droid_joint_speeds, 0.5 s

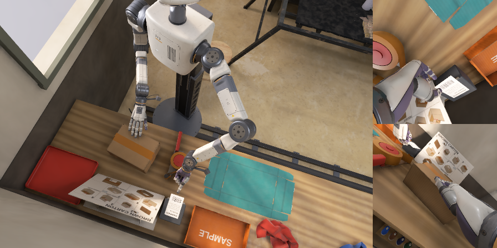R joints -10 14 -41 109 -13 -39 21, 395 14 875, 26 16 -95, 83 47 31, 28, tips 55 104 74, 27 141 100, 4 154 102, -18 145 98, -40 123 85. L joints 70 61 -120 90 21 -29 -84, 558 436 894, 92 18 -33, 32 11 94, 16, tips 15 -25 124, 15 -68 125, 6 -44 75, -10 -40 66, -21 -39 59. Torso joints 868. Base. Camera 708 497 2241, -33 -19 -92, -61 79 6

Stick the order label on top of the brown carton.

[0.00, 0.00, 0.00, 0.00, 0.00, 0.00, 0.00, 0.70, 0.000, 0.000, 0.000, 0.000, 0.000, 0.000, 0.000, 0.000, 0.000, 0.000, 0.000, 0.000, 0.000, 0.000, 0.000, -0.03, -0.15, -0.02, -0.30, 0.10, 0.15, -0.02, 0.84, 0.000, 0.000, 0.000, 0.000, 0.000, 0.000, 0.000, 0.000, 0.000, 0.000, 0.000, 0.000, 0.000, 0.000, 0.000, 0.000, 0.000, 0.000, 0.000]
